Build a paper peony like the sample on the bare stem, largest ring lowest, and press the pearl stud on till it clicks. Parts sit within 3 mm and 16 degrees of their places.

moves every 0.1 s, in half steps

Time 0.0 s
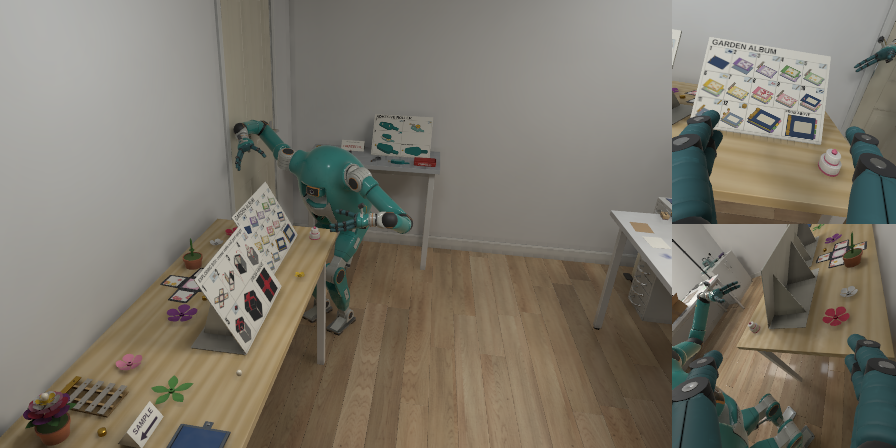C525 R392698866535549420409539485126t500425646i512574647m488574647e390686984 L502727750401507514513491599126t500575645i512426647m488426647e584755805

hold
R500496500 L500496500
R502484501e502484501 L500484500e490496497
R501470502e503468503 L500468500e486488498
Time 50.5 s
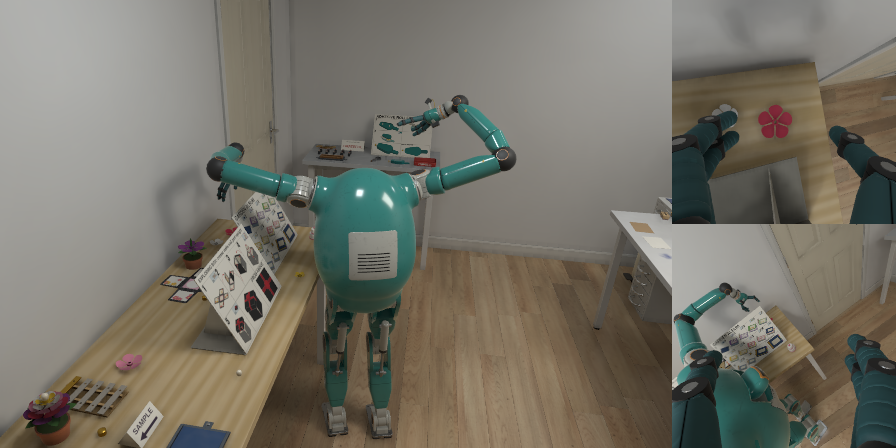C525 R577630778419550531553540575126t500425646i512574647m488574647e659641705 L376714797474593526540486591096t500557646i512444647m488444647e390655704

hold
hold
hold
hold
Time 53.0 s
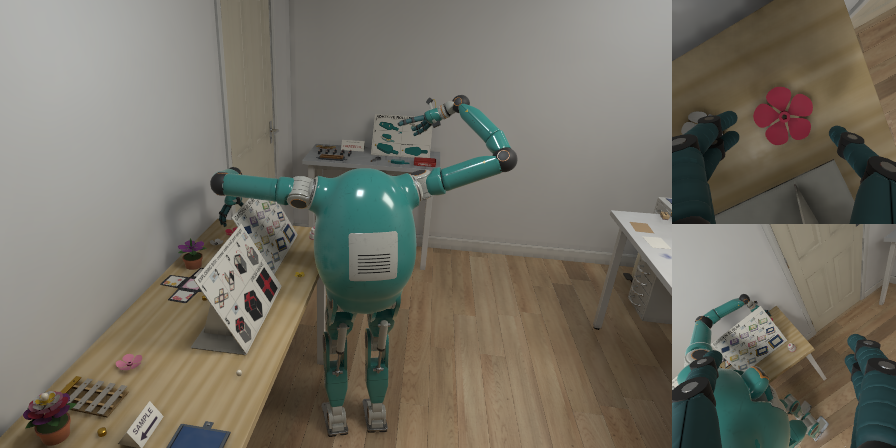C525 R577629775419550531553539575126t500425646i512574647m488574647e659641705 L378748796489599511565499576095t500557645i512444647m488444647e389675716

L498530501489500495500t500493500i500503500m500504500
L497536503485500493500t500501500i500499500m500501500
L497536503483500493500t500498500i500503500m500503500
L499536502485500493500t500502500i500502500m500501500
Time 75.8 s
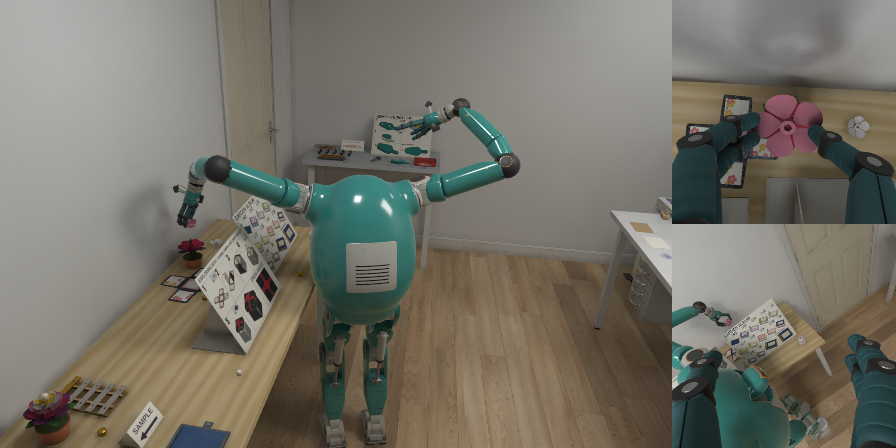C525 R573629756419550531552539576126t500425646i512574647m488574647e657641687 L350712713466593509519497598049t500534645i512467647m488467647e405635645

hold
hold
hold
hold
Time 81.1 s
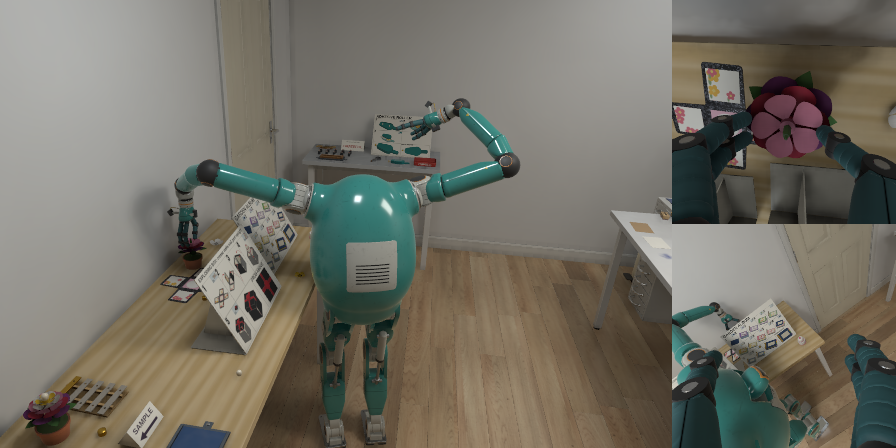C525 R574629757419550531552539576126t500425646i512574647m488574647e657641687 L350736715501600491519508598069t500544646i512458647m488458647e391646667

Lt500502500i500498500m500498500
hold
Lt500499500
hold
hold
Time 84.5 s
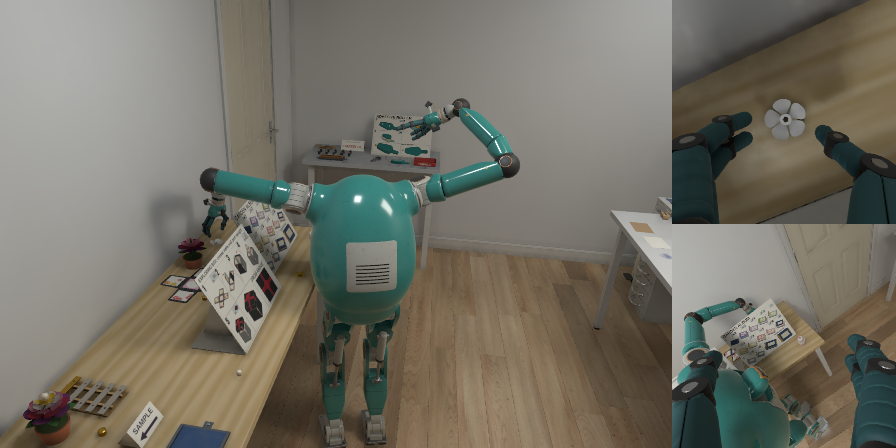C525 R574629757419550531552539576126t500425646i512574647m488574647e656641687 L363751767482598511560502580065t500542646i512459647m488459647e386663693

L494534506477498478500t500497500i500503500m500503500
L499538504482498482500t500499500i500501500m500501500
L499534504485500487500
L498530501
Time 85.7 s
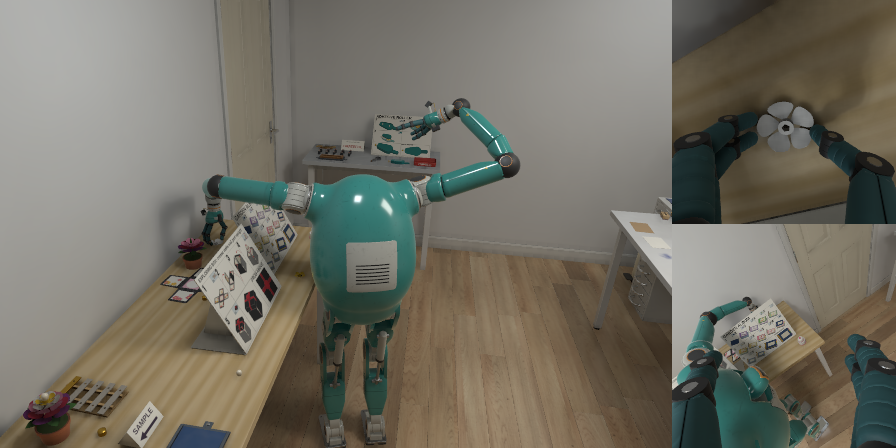C525 R574629757419550531552539576126t500425646i512574647m488574647e657641687 L362762767497600496560505580049t500533646i512467647m488467647e389674706

Lt500488500i500512500m500512500
Lt500487500i500513500m500512500
Lt500497500i500501500m500501500
Lt500497498i500502499m500501499
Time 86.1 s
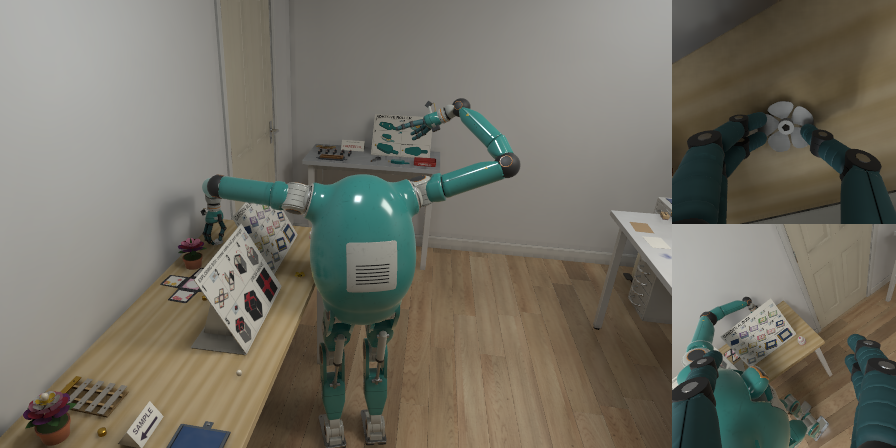C525 R574629757419550531552539576126t500425646i512574647m488574647e657641687 L362762767497600496560505580035t500526647i512474648m488474647e389674706

Lt500495497i500503498m500502498
hold
hold
Lt500496499
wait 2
L500476500503502503500
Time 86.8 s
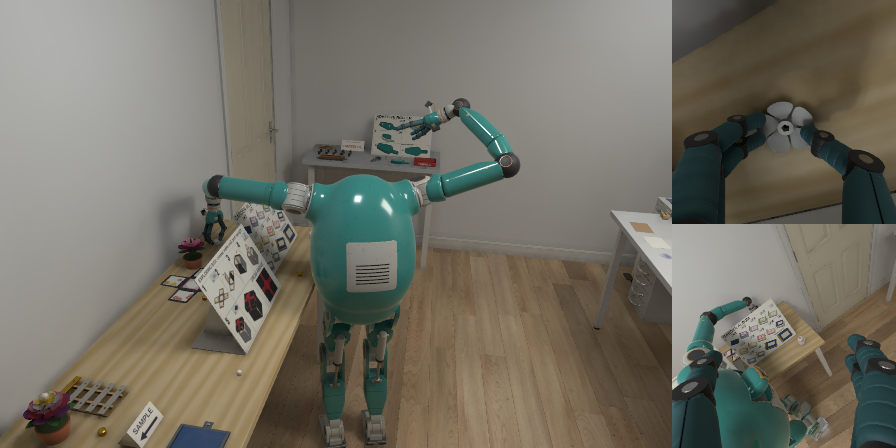C525 R574629757419550531552539576126t500425646i512574647m488574647e657641687 L362762767497600496560505580036t500526645i512473647m488473646e389674706

L502454501508504507500
L507448504517504513500
L514452508521506519500
L521450515525510520500
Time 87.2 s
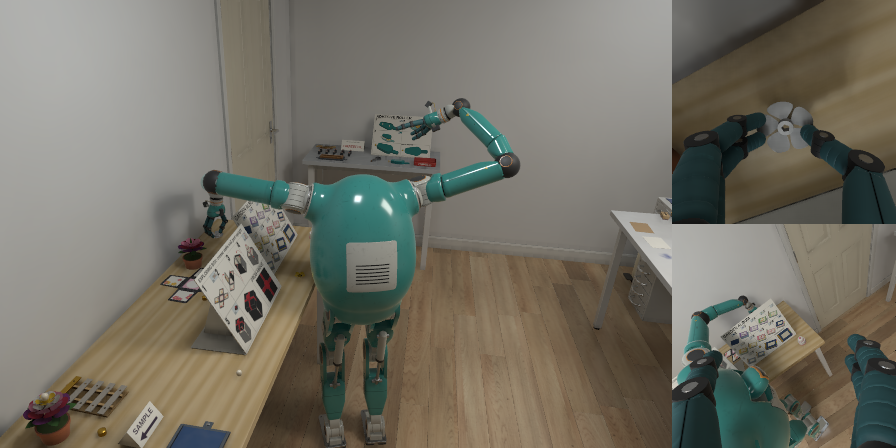C525 R574629757419549531552539576126t500425646i512574647m488574647e657641687 L364751769487599507562503578036t500526645i512473647m488473646e387665697

L527448521523512520500
L533436529516514515500
L538422539510518509500
L540416541505520506500
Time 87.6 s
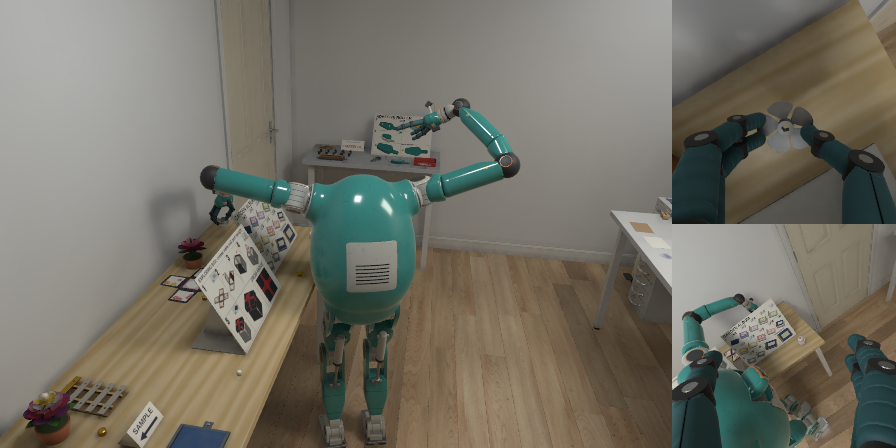C525 R574629757419550531552539576126t500425646i512574647m488574647e657641687 L371737776477595522571500571036t500526645i512473647m488473646e387659691

L540420541501520502500
L536430538503516503500
L532442533505512506500
L525458522505508506500
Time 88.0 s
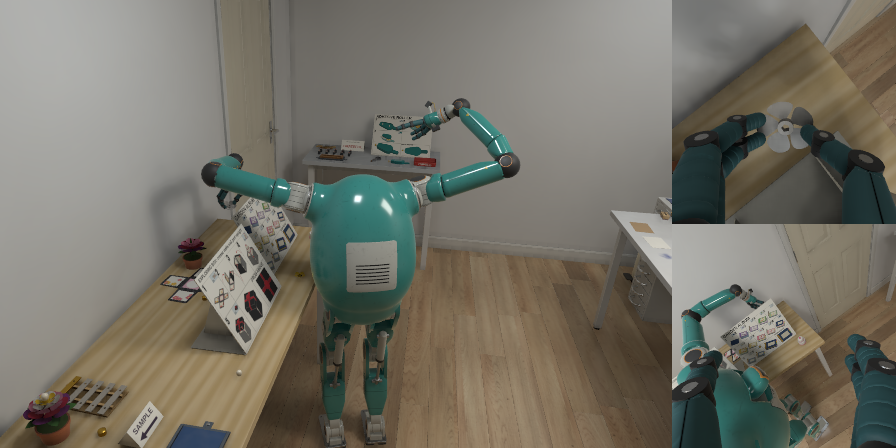C525 R574629757419550531552539576126t500425646i512574647m488574647e657641687 L379721784477593528579501562036t500526645i512473647m488473646e388657694

L516472515503506503500
L508486509
L503496503502500501500
hold
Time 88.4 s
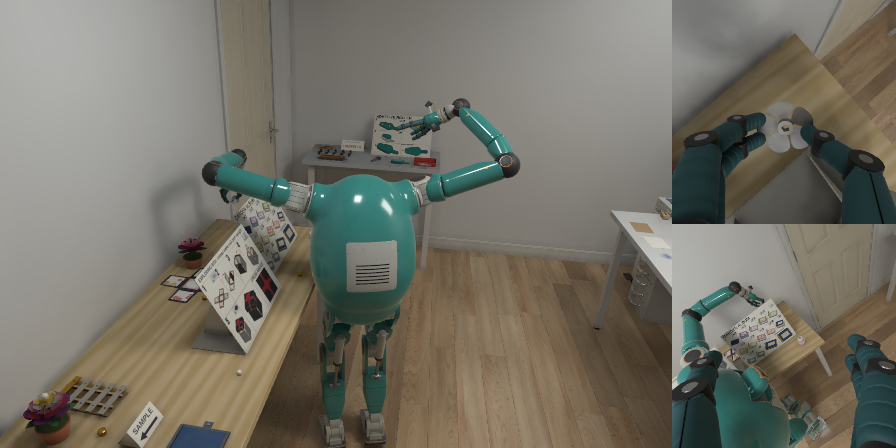C525 R574629757419550531552539576126t500425646i512574647m488574647e657641687 L381717786476592530580501560036t500526645i512473647m488473646e388656695

hold
B499500501
B492504506
B480509516
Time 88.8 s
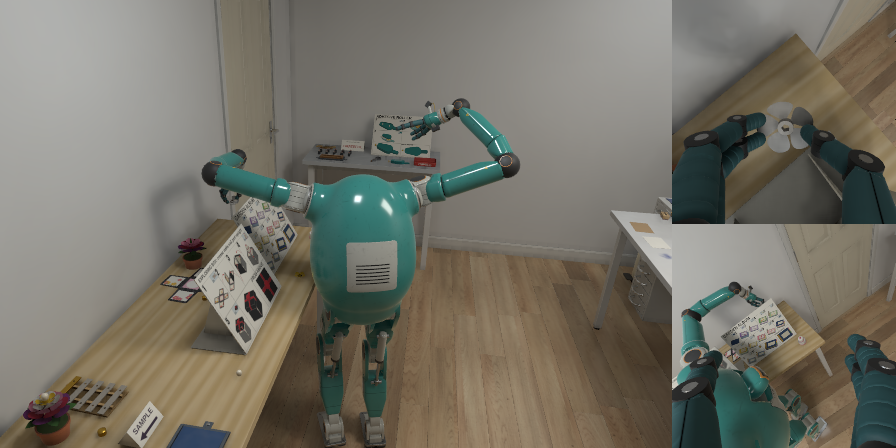C525 R573629757418550530552540576126t500425646i512574647m488574647e656641687 L380717785476592530580502560036t500526645i512473647m488473646e387656692

B467515527
B456519535
B449521540
B449521540
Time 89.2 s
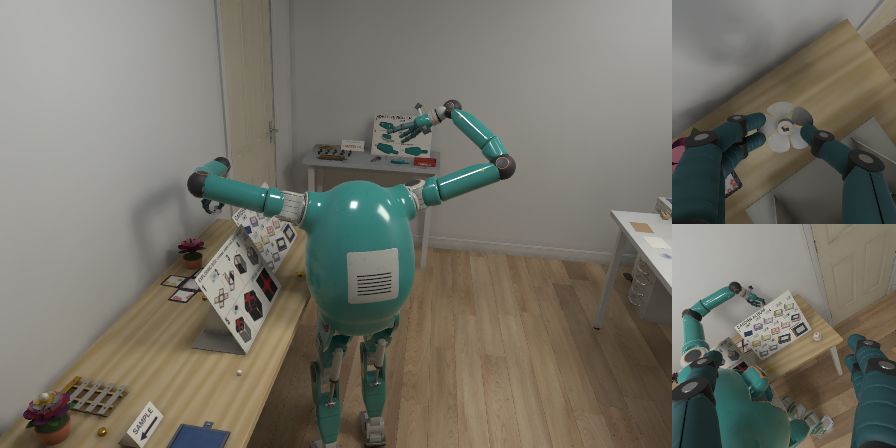C525 R560629741416550521544539581126t500425646i512574647m488574647e650641681 L366717750473592527573501568036t500526645i512473647m488473646e382656659

B454520537
B462516531
B474511521
B489505510
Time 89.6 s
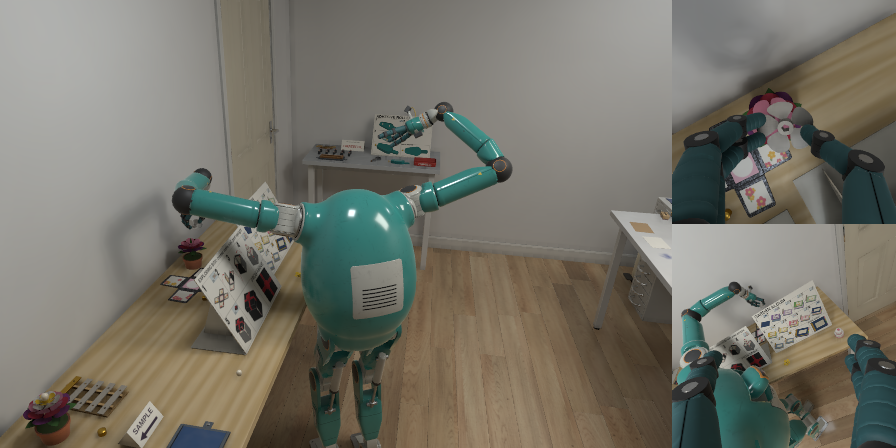C525 R550629724414550514536539585126t500425646i512574647m488574647e645641675 L356717715470592525566501575036t500526645i512473647m488473646e381656627

L502502507498500501500
hold
hold
hold
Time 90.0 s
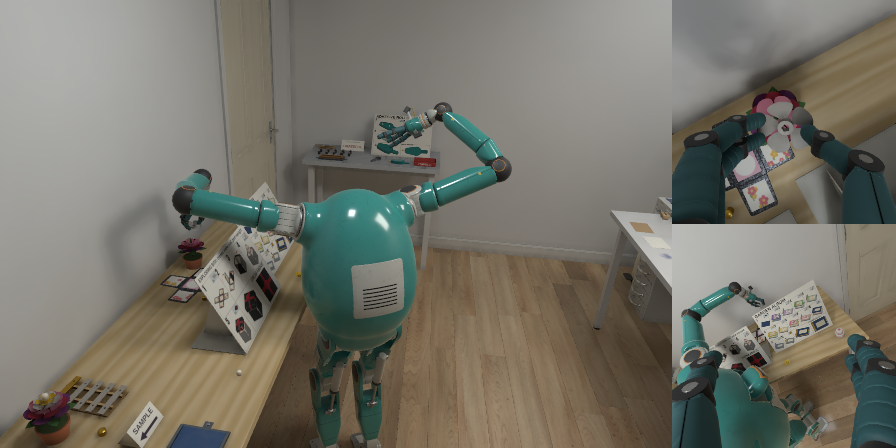C525 R550629727414550513536540585126t500425646i512574647m488574647e645641675 L356717716470592524566502575036t500526645i512473647m488473646e381656627

hold
hold
hold
L499500502
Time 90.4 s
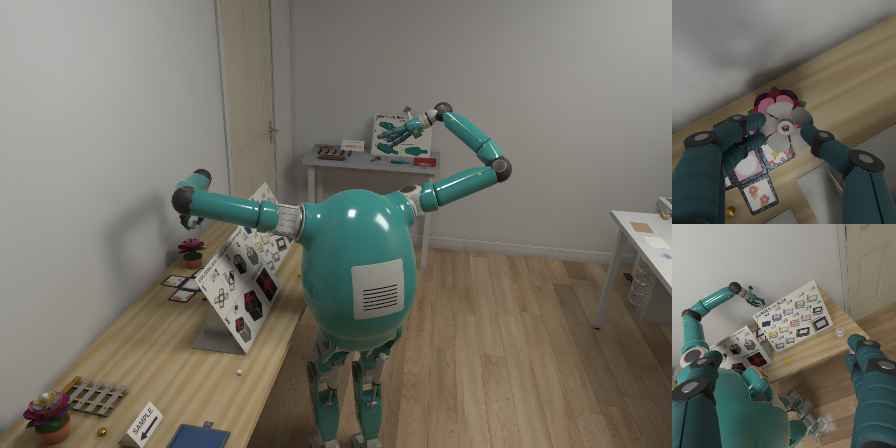C525 R550629726414550513536539585126t500425646i512574647m488574647e645641675 L355717715470592524566502575036t500526645i512473647m488473646e381656627

hold
hold
L496504501495500496500
L491510502490502493500
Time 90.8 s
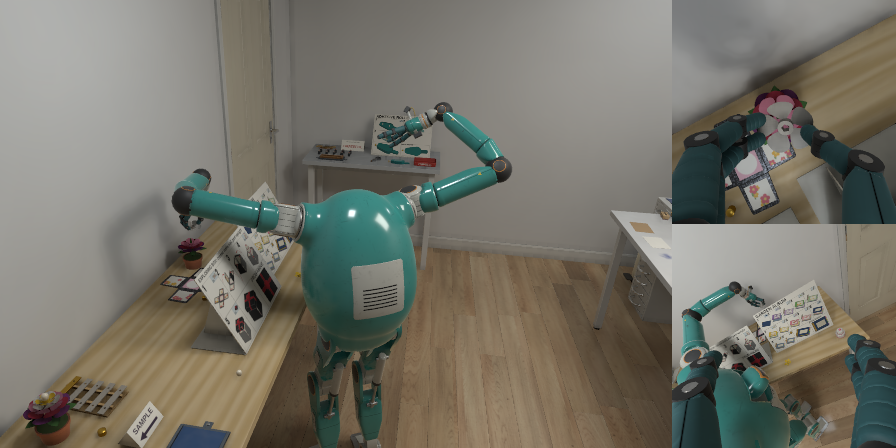C525 R550629725414550513536539585126t500425646i512574647m488574647e645641675 L355717715471593523566503575036t500526645i512473647m488473646e381657628

L486512504483504487500
L480512504478504483500
L479514506478504483500
L482516505478504483500
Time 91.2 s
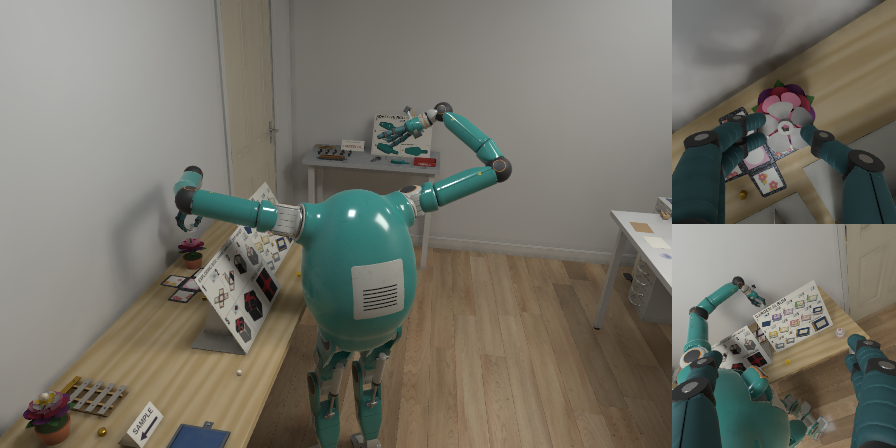C525 R550629726414550513536539585126t500425646i512574647m488574647e645641675 L351720715483598509569505572036t500526645i512473647m488473646e380660638

L489516503480504483500
L495516503485504487500
L498518501488504492500
L498516501491502495500
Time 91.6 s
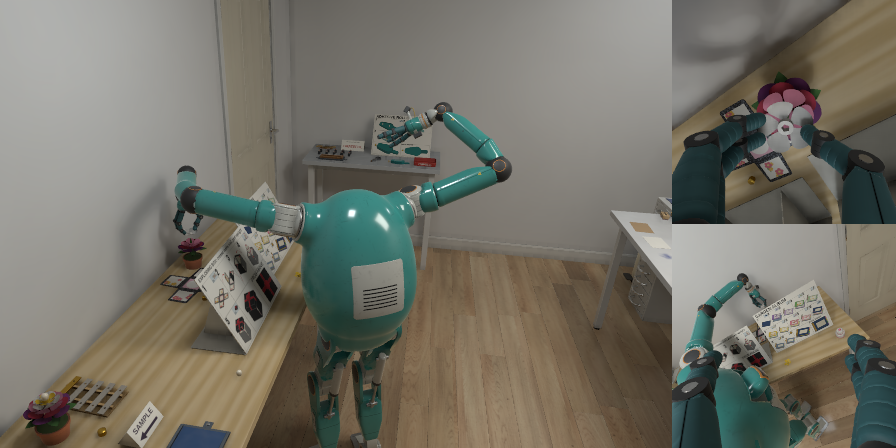C525 R550629726414550513536539585126t500425646i512574647m488574647e645641675 L350724715493600497572507569036t500526645i512473647m488473646e381664648

L498510501495500496500
L500504500
hold
hold
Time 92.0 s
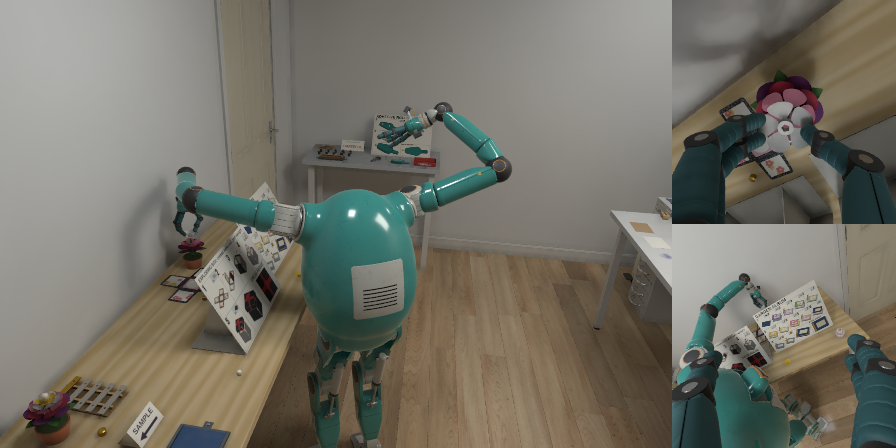C525 R550629726414550513536539585126t500425646i512574647m488574647e645641675 L350726716495600495572507569036t500526645i512473647m488473646e382665650

hold
L500502500
L500506500
L500510500
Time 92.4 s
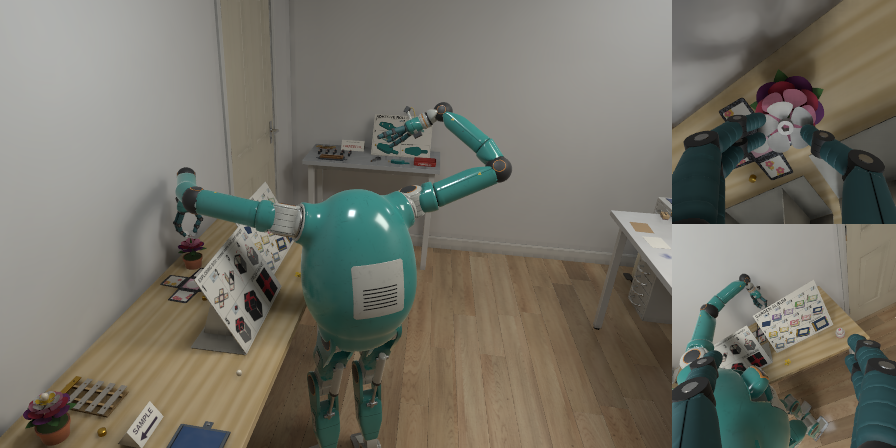C525 R550629726414550513536539585126t500425646i512574647m488574647e645641675 L350727715495600495572507569036t500526645i512473647m488473646e382665649

L500510500
L500508500
L500508500502500501500
L500510500
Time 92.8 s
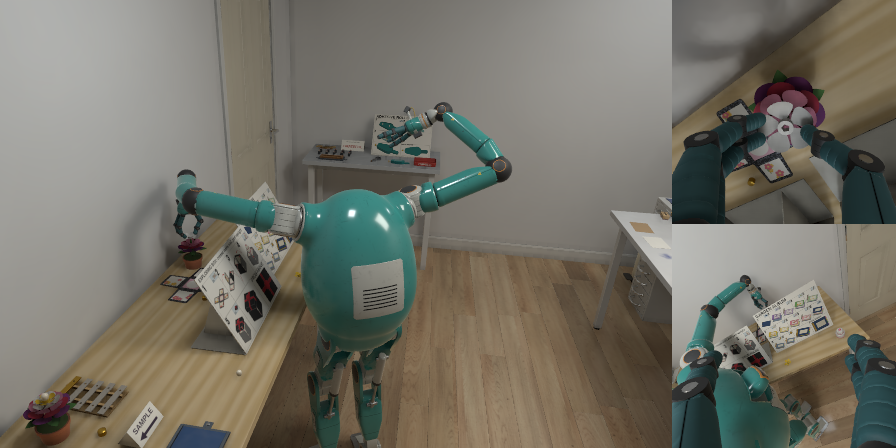C525 R550629726414550513536539585126t500425646i512574647m488574647e645641675 L350729715495600496572507569036t500526645i512473647m488473646e381666649

L500510500
L500510500
L500510500
L500510500
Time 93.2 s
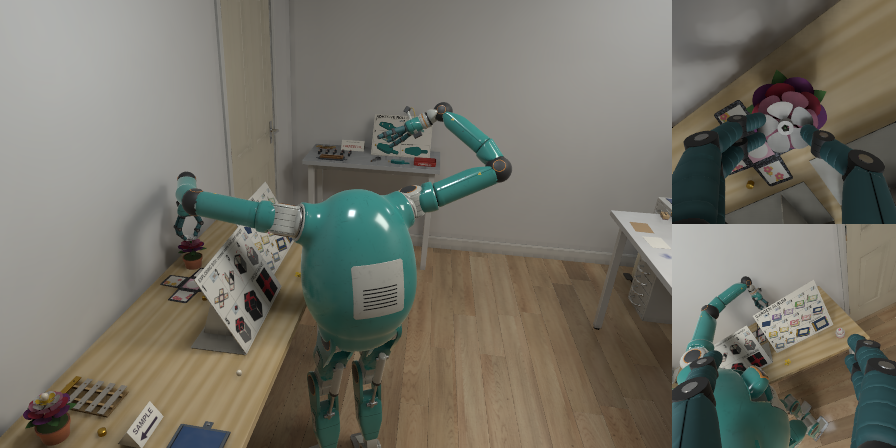C525 R550629726414550513536539585126t500425646i512574647m488574647e645641675 L350731716495600496572507569036t500526645i512473647m488473646e381667649

L500510500
L500510500
L500510500
L500510500
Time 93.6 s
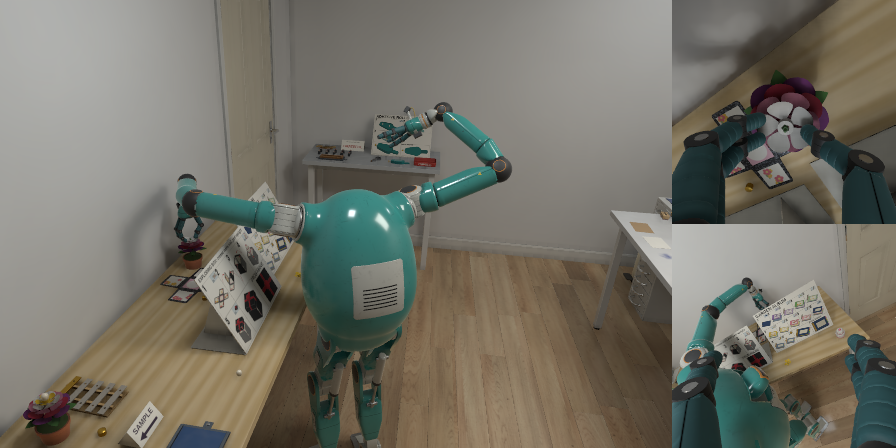C525 R550629726414550513536539585126t500425646i512574647m488574647e645641675 L350733715495600496572507569036t500526645i512473647m488473646e381668649

L500510500
L500510500
L500510500
L500508500
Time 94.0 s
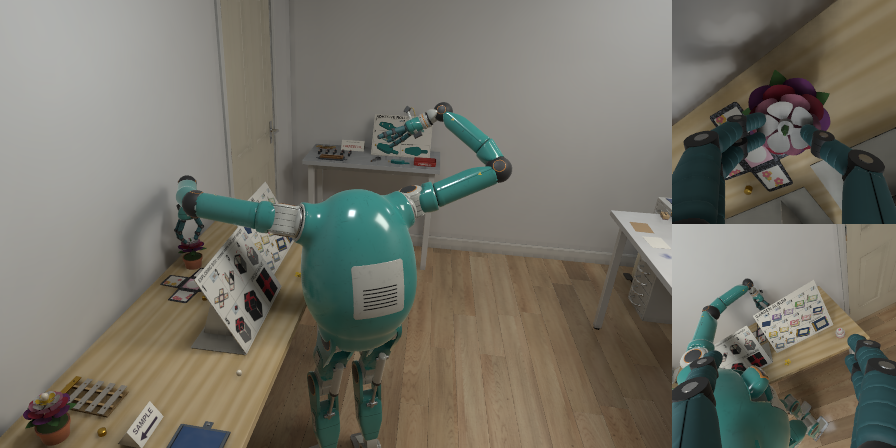C525 R550629726414549513536539585126t500425646i512574647m488574647e645641675 L350734715495600496572507569036t500526645i512473647m488473646e381668649

L500500500
hold
hold
hold
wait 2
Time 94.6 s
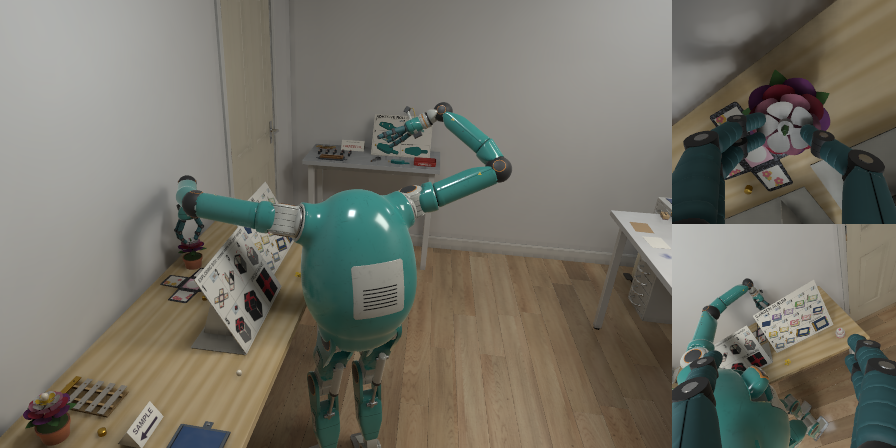C525 R550629726414550513536539585126t500425646i512574647m488574647e645641675 L350734715495600496572507569036t500526645i512473647m488473646e381668649

Lt500497499i500503499
Lt500502500i500499500m500498500
Lt500508500i500493500m500493500
Lt500511500i500491500m500491500
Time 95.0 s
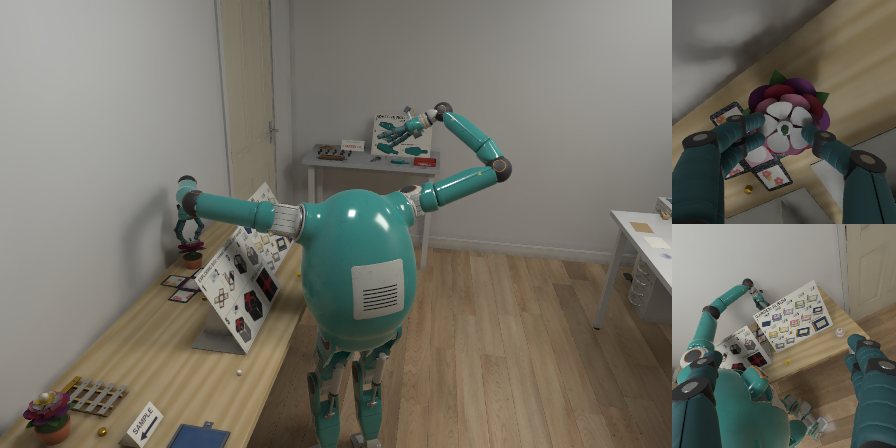C525 R550629726414550513536539585126t500425646i512574647m488574647e645641675 L350734715495600496572507569041t500529645i512471647m488471646e381668649

Lt500511500i500490500m500491500
Lt500509500i500495500m500493500
Lt500503500m500498500
Lt500500501
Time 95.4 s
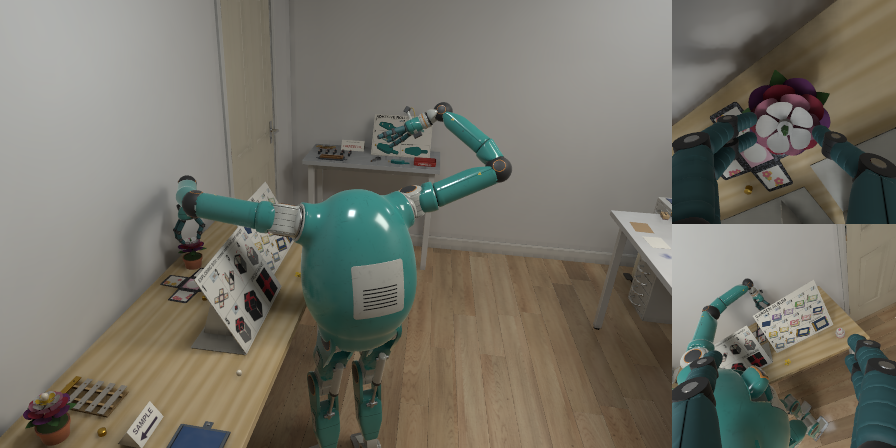C525 R550629726414550513536539585126t500425646i512574647m488574647e645641675 L350734715495600496572507569057t500538645i512464647m488464646e381668649

Lt500498500
hold
hold
L498498499
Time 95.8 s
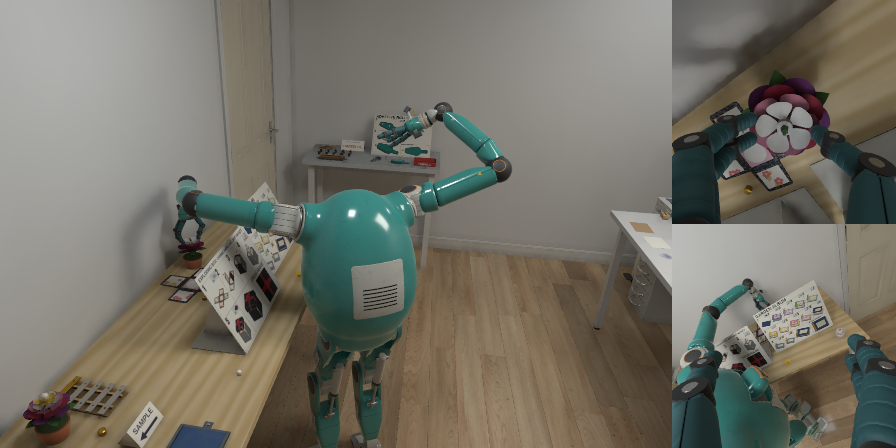C525 R550629726414550513536539585126t500425646i512574647m488574647e645641675 L350734715495600496572507569056t500537645i512464647m488464646e381668649

L498486499
L500460500
L504432499500502500500
L513410498502504501500
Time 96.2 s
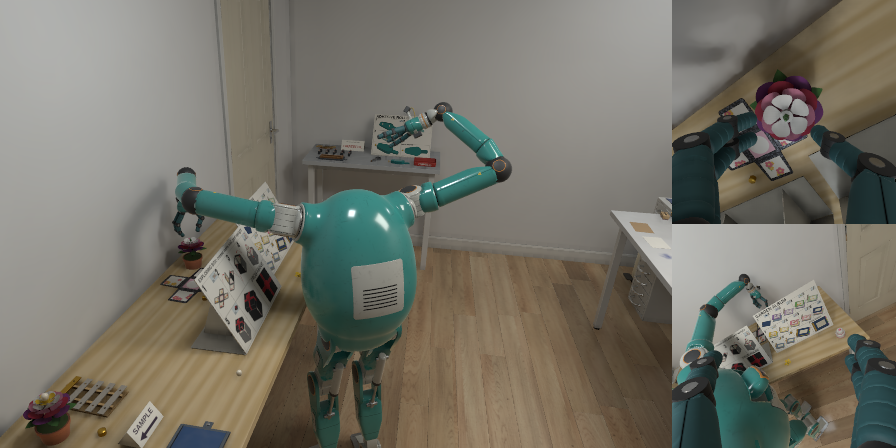C525 R550629726414550513536539585126t500425646i512574647m488574647e645641675 L351723715495600496572507569056t500537645i512464647m488464646e381665649

L523400494501506502500
L527398494503506505500
L531398493504504507500
L536398490506504508500
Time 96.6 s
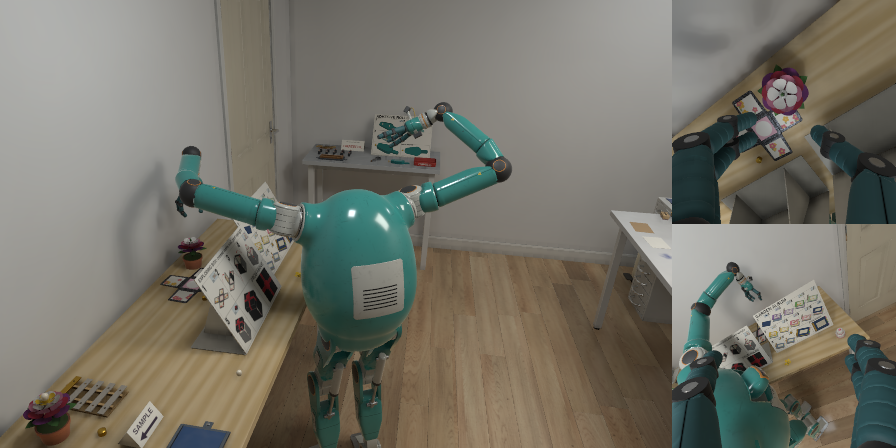C525 R550629726414550513536539585126t500425646i512574647m488574647e645641675 L357701714490599500575508566056t500537645i512464647m488464646e382657644

L539400489507506511500
L541402488509506513500
L544404486509506513500
L547404483509506513500
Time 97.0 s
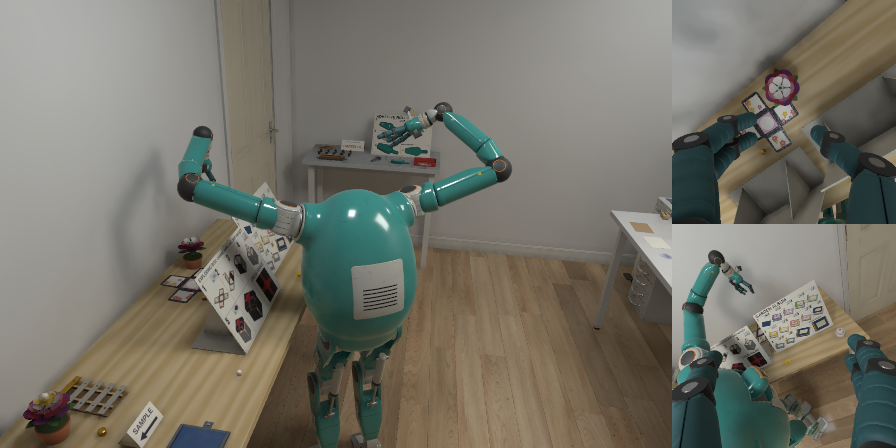C525 R550629726414550513536539585126t500425646i512574647m488574647e645641675 L367679711480598507577511563056t500537645i512464647m488464646e383650638

L552408480509506513500
L555410477507506511500
L560418474506506508500e512472493
L563432471503506505500e514466488
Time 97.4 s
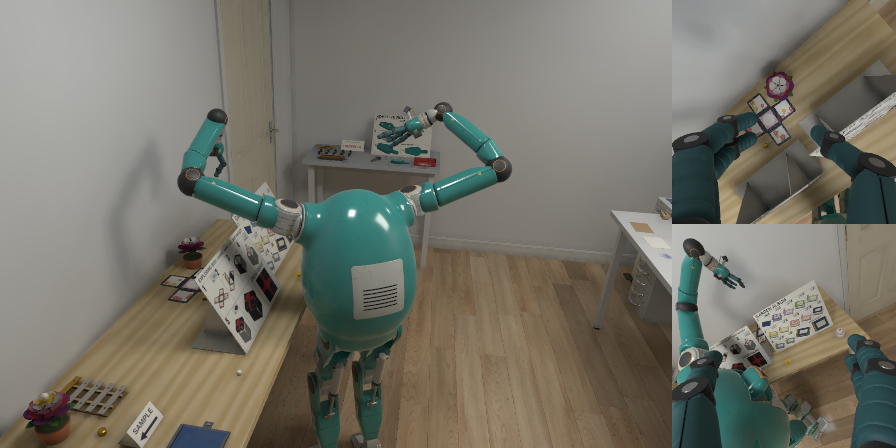C525 R550629726414549513536539585126t500425646i512574647m488574647e645641675 L379659706473595514579514560056t500537645i512464647m488464646e384644635

L566444468499506502500e518456482
L578462465499506498500e518458476
L587484462497506495500e514468475
L590516467496506493500e507486485
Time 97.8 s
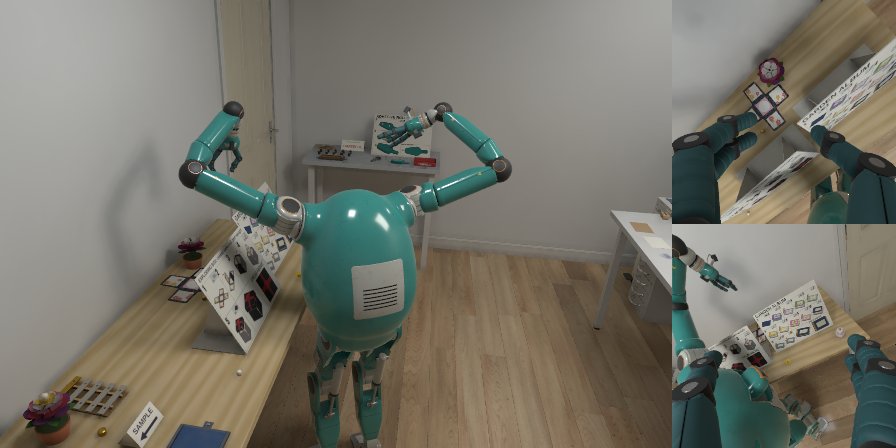C525 R550629726414549513536539585126t500425646i512574647m488574647e645641675 L397653698474595515582513556056t500537645i512464647m488464646e388635630

L589544477497506491500e501498490
L581568487495506490500e497506495
L573578493493506489500
L568586498492504491500
